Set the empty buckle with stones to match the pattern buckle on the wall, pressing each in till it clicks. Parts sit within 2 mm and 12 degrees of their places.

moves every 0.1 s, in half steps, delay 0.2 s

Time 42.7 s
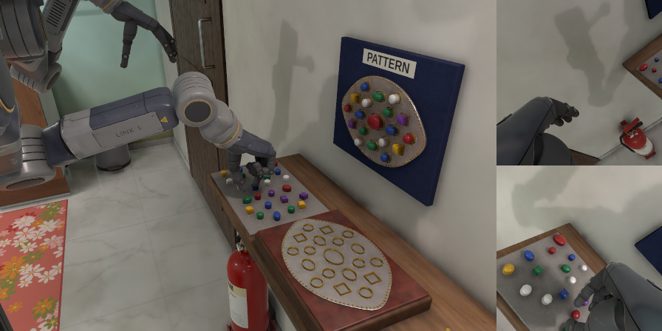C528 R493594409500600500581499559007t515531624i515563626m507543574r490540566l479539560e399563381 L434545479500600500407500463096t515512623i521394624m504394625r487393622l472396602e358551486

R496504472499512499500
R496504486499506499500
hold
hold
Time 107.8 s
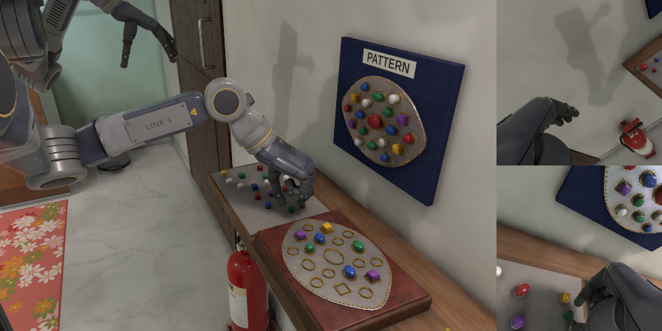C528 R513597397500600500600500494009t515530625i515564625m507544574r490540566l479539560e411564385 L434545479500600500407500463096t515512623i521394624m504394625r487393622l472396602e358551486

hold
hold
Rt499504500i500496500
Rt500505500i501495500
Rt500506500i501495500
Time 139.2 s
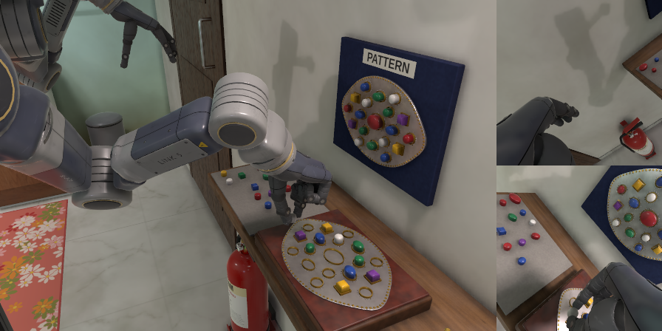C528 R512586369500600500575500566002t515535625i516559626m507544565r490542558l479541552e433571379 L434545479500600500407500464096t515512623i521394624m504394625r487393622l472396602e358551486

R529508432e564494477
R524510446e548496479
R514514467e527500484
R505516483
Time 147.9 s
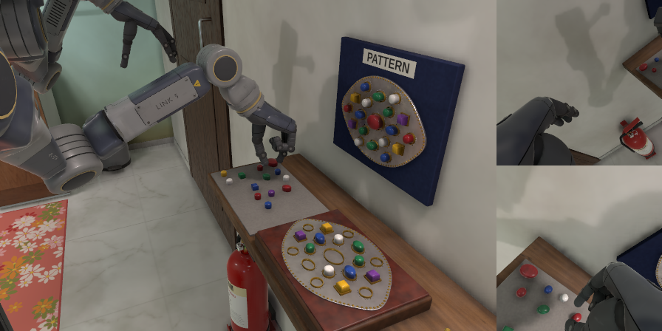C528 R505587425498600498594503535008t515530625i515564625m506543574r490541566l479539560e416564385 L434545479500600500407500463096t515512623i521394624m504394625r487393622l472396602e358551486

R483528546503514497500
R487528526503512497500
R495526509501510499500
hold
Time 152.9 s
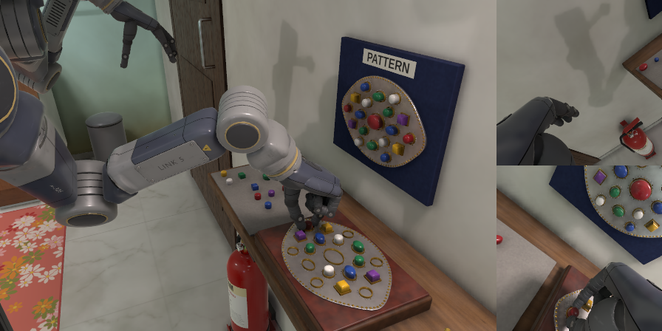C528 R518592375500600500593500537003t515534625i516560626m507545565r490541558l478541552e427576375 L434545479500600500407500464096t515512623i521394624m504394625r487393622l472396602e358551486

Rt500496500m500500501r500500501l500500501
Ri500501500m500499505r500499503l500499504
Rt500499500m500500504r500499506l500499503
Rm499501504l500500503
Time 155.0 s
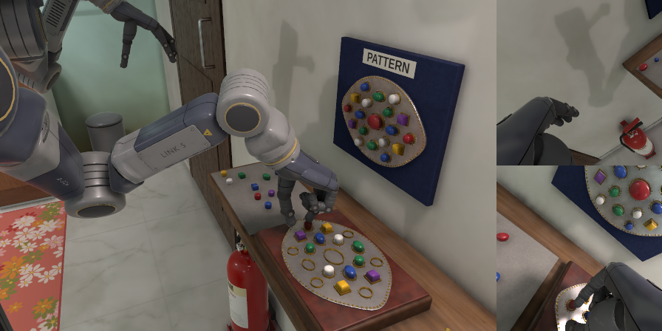C528 R515589373493600497593507536009t515529625i515562625m506544574r490540566l479539559e429574377 L433545479500600500407500463096t515512623i521394624m504394625r487393622l472396602e358551486

R493538499
R491538498i499506502
Ri499507503
Ri498508504
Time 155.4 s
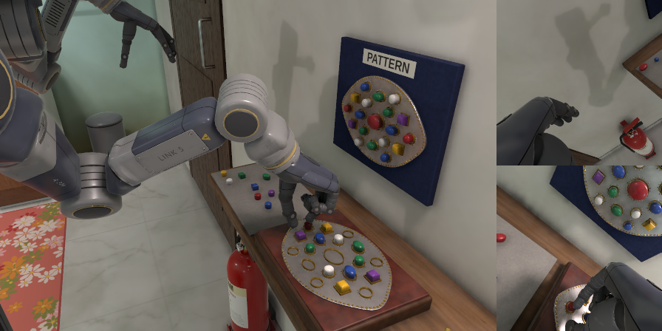C528 R516590374496600498593505536007t515529625i516559623m506544574r490540566l479539559e429574377 L433545479500600500407500463096t515512623i521394624m504394625r487393622l472396602e358551486

Ri498510504
R489534498i498511504
R489516498i498512503
R490496502t500497500i498516503
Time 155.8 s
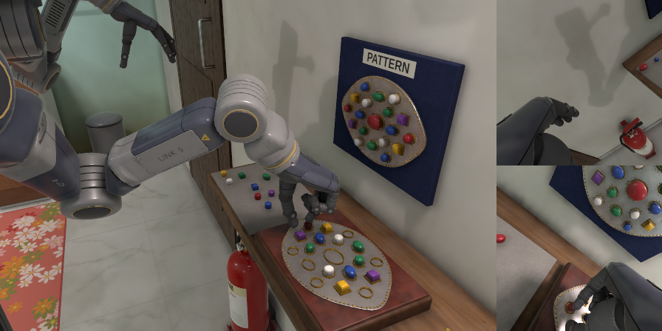C528 R516590374496600498593504536007t515529625i516559624m506544574r490540566l479539559e429574377 L433545479500600500407500463096t515512623i521394624m504394625r487393622l472396602e358551486

R492488517t501495500i499517502
R491482537499498501500i500509500
R489484557501496499500i500497499
R487490574501494499500i501493498e484484515
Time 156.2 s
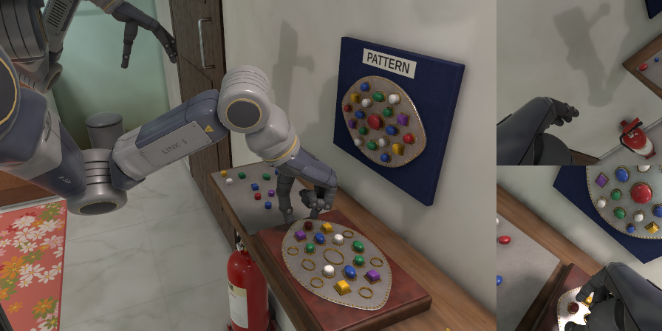C528 R514588376492600497593509537018t515526625i514575627m506544574r490540566l479539559e429573379 L434546479500600500407500464096t515512623i521394624m504394625r487393622l472396602e358551486

R488494588500492497500e481482515
R489496600501492496500i500497499e482484514
R487498604503494497500e487484515
R486500603503494497500e491482516
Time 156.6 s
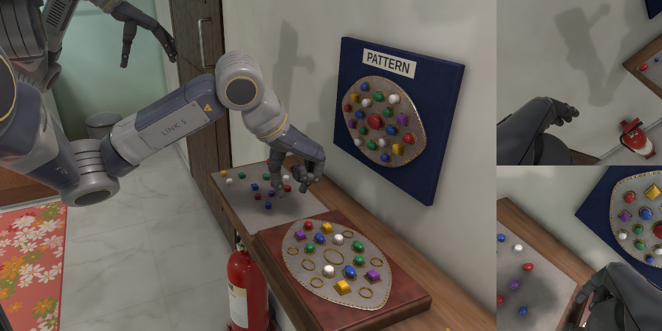C528 R512586393494600497591507541017t515524625i515570625m506544574r490540566l479539559e425570381 L434545479500600500407500463096t515512623i521394624m504394625r487393622l472396602e358551486

R486502603503492497500e494482516
R486504603501492496500e499480516
R487506601501494496500
R487508601503494497500
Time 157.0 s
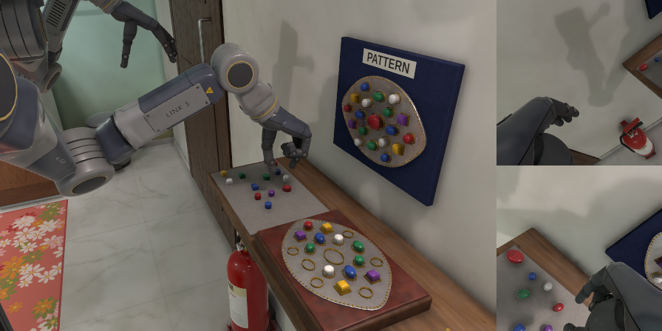C528 R510586416496600498589505546017t515524625i515569625m506544574r490540566l479539559e422566385 L434545479500600500407500463096t515512623i521394624m504394625r487393622l472396602e358551486

R487512596503492497500
R486516587503492497500
R490522569503494497500
R493530550503494497500
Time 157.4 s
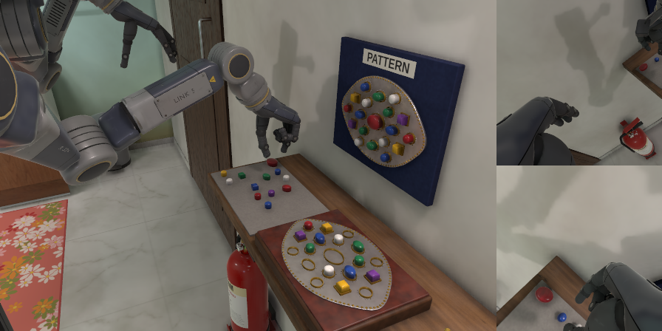C528 R508588436498600498586503550017t515524625i515569625m506544574r490540566l479539559e422562388 L434545479500600500407500463096t515512623i521394624m504394625r487393622l472396602e358551486

R494530527503494497500e507500501
R496526507501496499500
R497514500
R497504500
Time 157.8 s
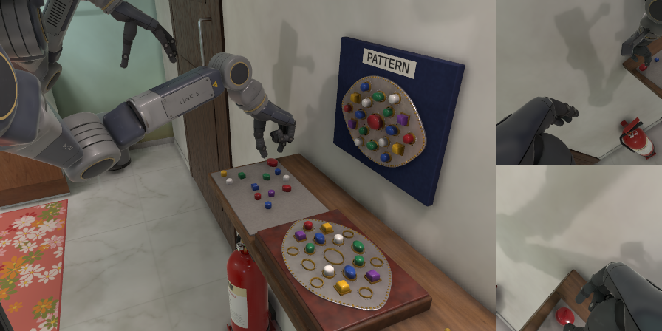C528 R507593447500600500584501554017t515524625i515569625m506544574r490540566l479539559e424561388 L434545479500600500407500463096t515512623i521394624m504394625r487393622l472396602e358551486

hold
hold
R497512500
R497522500501498499500
R499522499
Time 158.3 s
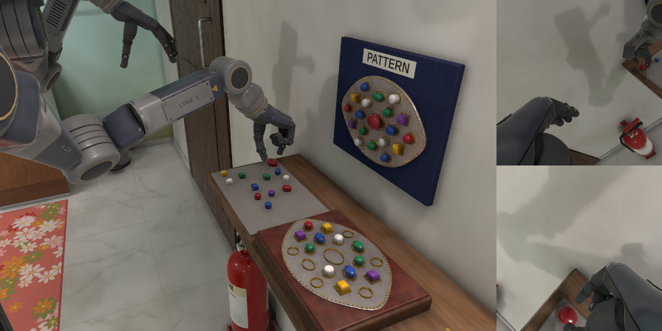C528 R507595447500600500583500555017t515524625i515569625m506544574r490540566l479539559e423562388 L434545479500600500407500464096t515512623i521394624m504394625r487393622l472396602e358551486

R497514500
R497508500
hold
hold
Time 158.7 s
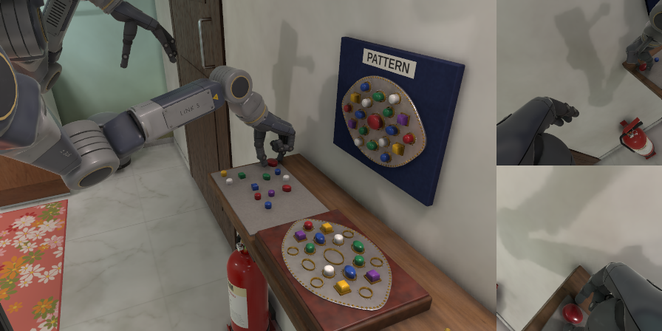C528 R507599447500600501583499556017t515524625i515569625m506544574r490540566l479539559e423564387 L434545479500600500407500463096t515512623i521394624m504394625r487393622l472396602e358551486

Rt499506500i500495500
hold
Ri500495500
Ri500497500
Rt501505499i501495499m500500499
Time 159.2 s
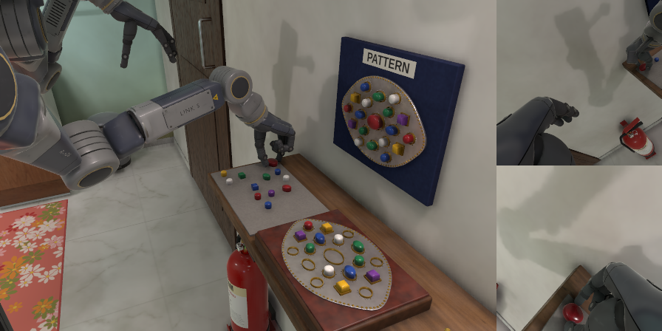C528 R507600447500600501583500556012t515527625i515566626m506544574r490540566l479539559e423564386 L434545479500600500407500463096t515512623i521394624m504394625r487393622l472396602e358551486

Rt501508498i501493498m500500497r500500497l500500497
R497494500
R497482500t501509498i501492498m500500497r500500497
R500468492499502499500t501508498i501493498m500500497r500500497l501501498
R503458476499504499500t500505499i500495499m500500497l501501498
R507456453500506500500m500500497r500501498l500501498
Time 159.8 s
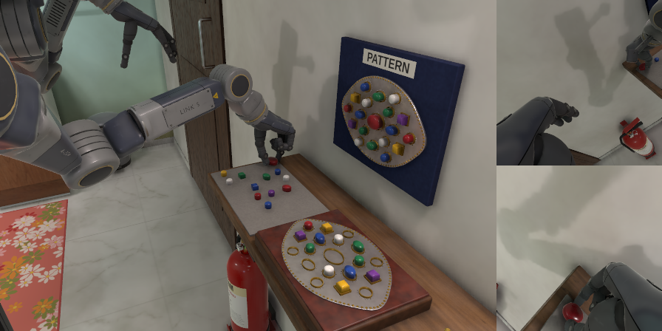C528 R507599447500600500583500556009t515529625i515564625m506544572r490540563l478540556e423563387 L434545479500600500407500463096t515512623i521394624m504394625r487393622l472396602e358551486

R512464427500506500500e499502499
R516476410500506500500r500502499e500508494
R519484401499506501500
R518488398499506501500
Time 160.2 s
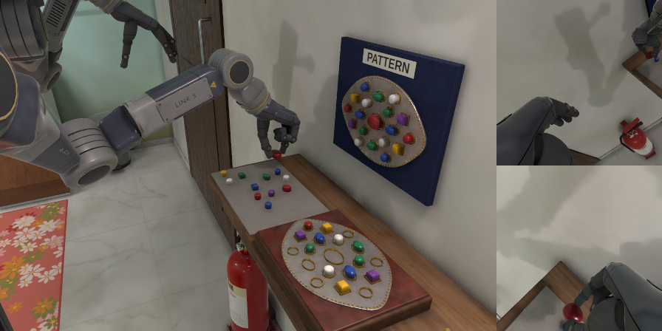C528 R509589437501600500585499552010t515529625i515564626m506544568r490540560l478541554e422563387 L434545479500600500407500464096t515512623i521394624m504394625r487393622l472396602e358551486

R518492398500506500500
R518494398499506499500e519514488
R517496397497506500500e524510492
R517498397499506501500e529508491
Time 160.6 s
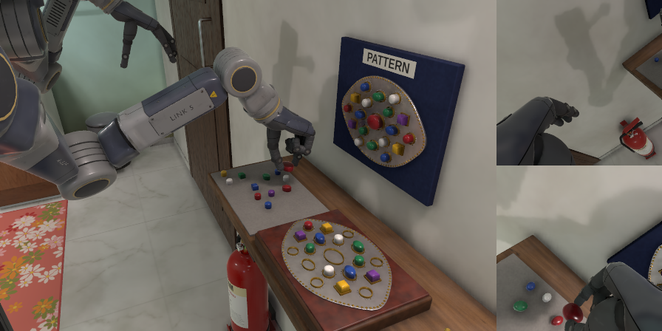C528 R514586414500600501587499548010t515529625i515564626m506544568r490542560l478541554e423568383 L434545479500600500407500464096t515512623i521394624m504394625r487393622l472396602e358551486

R518500398500504500500e533508490
R520500397500504500500e539508489
R520502397499506501500e545506489
R519502401499506501500e546504490
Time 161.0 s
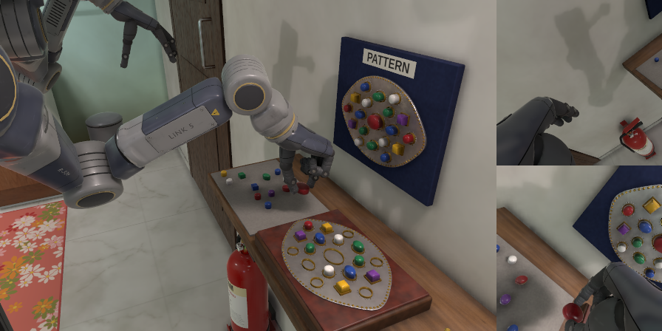C528 R518586391500600500589499545010t515529625i515564626m506544568r490542560l478541554e428571380 L434545479500600500407500463096t515512623i521394624m504394625r487393622l472396602e358551486

R516504407499506499500e546504488
R512508417499506499500e540504488
R510510431500506500500
R509510451500506500500
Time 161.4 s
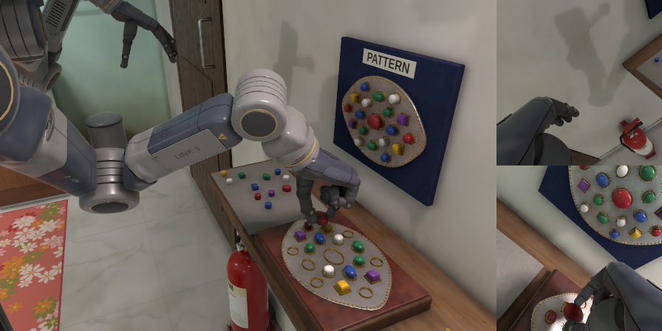C528 R523586369500600500591500541010t515529625i515564626m506544568r490542560l478541554e437572378 L434545479500600500407500463096t515512623i521394624m504394625r487393622l472396602e358551486

R504514471500506500500
R499514489
R497506497
hold
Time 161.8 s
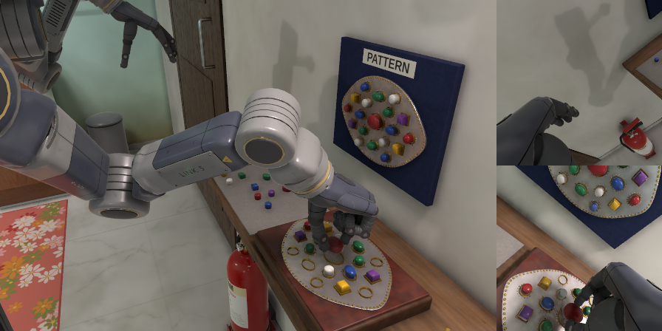C528 R525589357500600500593500537010t515529625i515564626m506544568r490542560l478541554e441573375 L434545479500600500407500464096t515512623i521394624m504394625r487393622l472396602e358551486

hold
R497504500
R497510500499498499500
R497510500
R497508500500498500500t500504499i501496499l500500501
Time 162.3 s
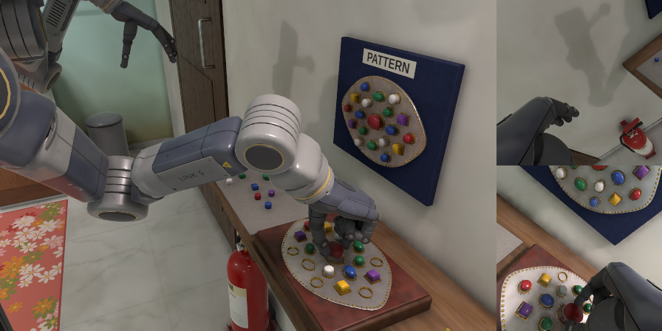C528 R525590357500600500593500537010t515529625i515564626m506544568r490542560l478541554e441574375 L434545479500600500407500463096t515512623i521394624m504394625r487393622l472396602e358551486

Rt500501500i500499500l500500501
Rt500499500i500501500l500500499
R497500503t500498500i500503500l500500499
Rt500497500i500504500
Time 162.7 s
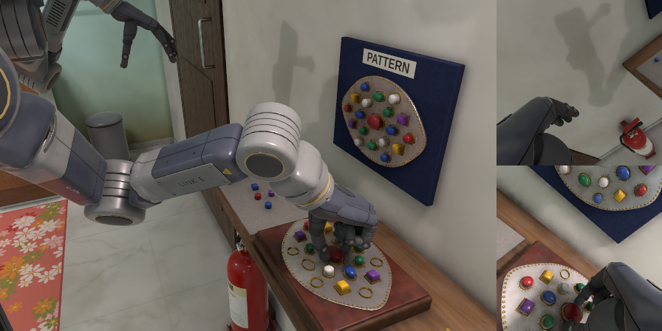C528 R525592356500600500593500538010t515529625i515564626m506544568r490542560l478541554e440575374 L434545479500600500407500464096t515512623i521394624m504394625r487393622l472396602e358551486

Rt500496500i500504500
Rm500500501r500500501l500500501
Rm500500502r500499503l500500502
Rr500499504l500500503
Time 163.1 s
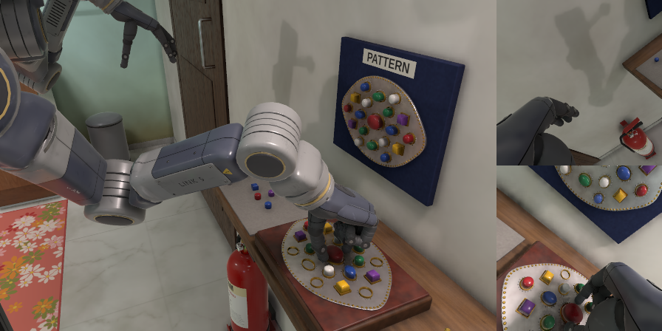C528 R525592357500600500593500538015t515526625i515568626m506544568r490542560l478541554e440575374 L434545479500600500407500463096t515512623i521394624m504394625r487393622l472396602e358551486

Rt500500499i500499500m500500502r500499504l500500502
Rm500500502l500500502
Rt500501500m500500502r500500502
Rm500500502l501498503
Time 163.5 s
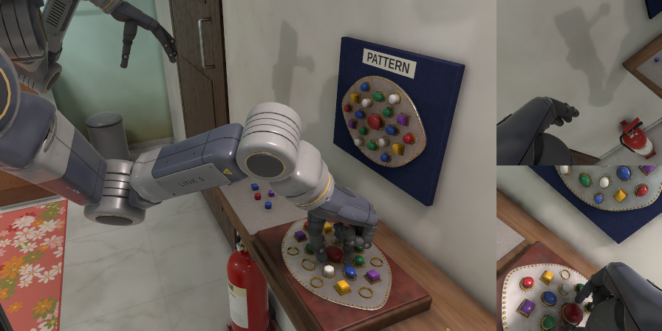C528 R525592357500600500593500538018t515524625i515570626m506544569r490541563l478541556e440575374 L434545479500600500407500463096t515512623i521394624m504394625r487393622l472396602e358551486

R497498500m500500502
R497488500m500500502r500500501l501500501
R494478500m500500502l500500501
R483476495497500506500
R473482492495500512500
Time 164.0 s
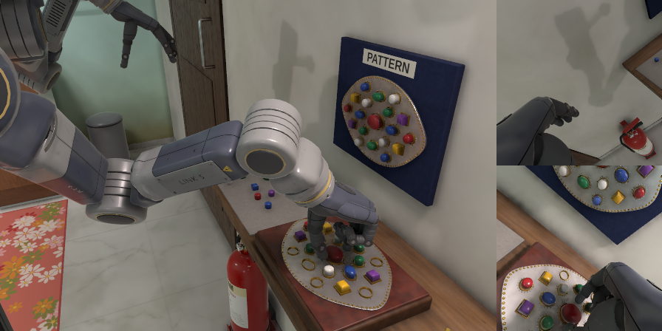C528 R525591357500600500592500538016t515525625i515569626m507544573r490540566l479539559e441575374 L434545479500600500407500463096t515512623i521394624m504394625r487393622l472396602e358551486

R477490493495500512500
R483498495498500509500
R490504499
R497510500
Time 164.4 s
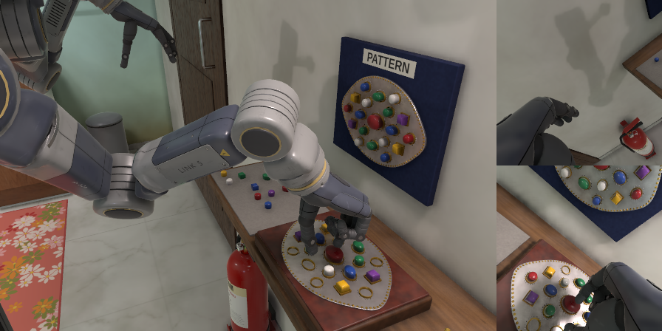C528 R521588355493600497592508538016t515525625i515569626m507543574r490540566l478539560e443573375 L434545479500600500407500463096t515512623i521394624m504394625r487393622l472396602e358551486

R497514500
R497518500e494500500
R496524499
R496532499497500503500i499502500
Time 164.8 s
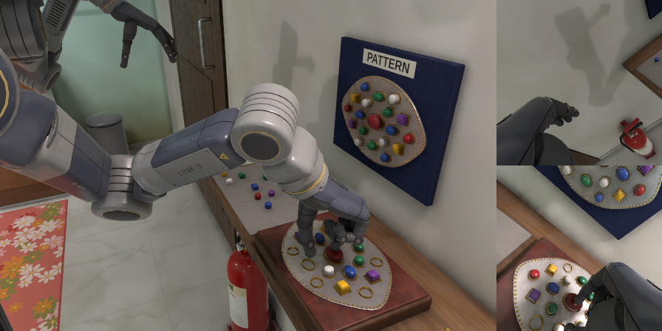C528 R521589355493600497592507538015t515525625i515568625m507543574r490540566l478539560e443573375 L434545479500600500407500463096t515512623i521394624m504394625r487393622l472396602e358551486

R497534497
R494538497i499505502
Ri499506503
R491536495i499508503
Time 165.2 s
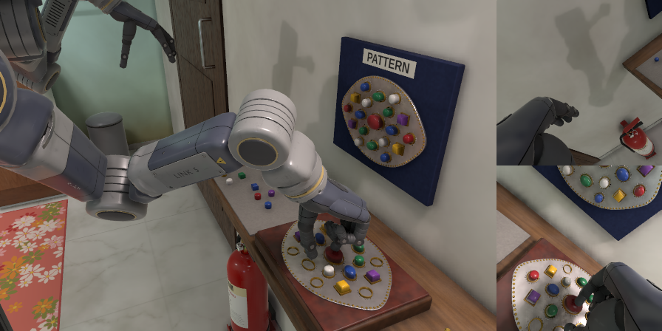C528 R521590355496600498592505538014t515525625i515565623m507544574r490540566l478539560e441574374 L433545479500600500407500463096t515512623i521394624m504394625r487393622l472396602e358551486

Ri499510503
Ri499511504
R491532495i499512504
R490514496i499513504
R492494500t500505500i499505503
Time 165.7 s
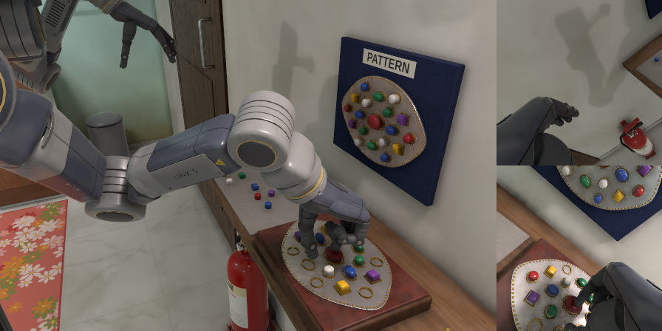C528 R522590355497600498593504538013t515525625i515564623m507544574r490540566l478539560e441574374 L433545479500600500407500463096t515512623i521394624m504394625r487393622l472396602e358551486

R494488516t500506499i500498500r500500499l501500499
R491484535499502501500t501511498i501488497m500500497r500500497l501500497
R485484556500506500500t500501500i500495499m500500501r499500500l501500500
R484488572500508497500i500499500r500500501l500500501e464490519
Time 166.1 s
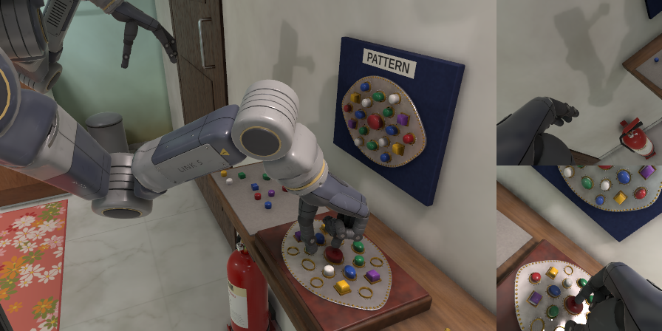C528 R521588357493600497592508538011t515530624i515567626m507544574r490540566l479539560e442573375 L434545479500600500407500464096t515512623i521394624m504394625r487393622l472396602e358551486

R486494584500508497500e459490519
R485498594501508499500e460492515
R484500599500508497500e460492512
R483500597500508497500e465490512
